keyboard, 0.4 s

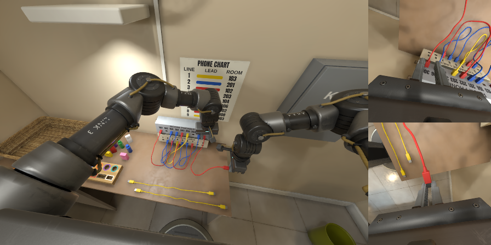R 232 587 260, 0 100 0, 17 0 99, 10. L 122 561 429, 7 98 16, -100 6 7, 25. Base. Camera 1573, 0 72 70, 100 0 0

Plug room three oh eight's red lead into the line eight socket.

R> x10 L> d7 r10 s32 k8 q12 l6
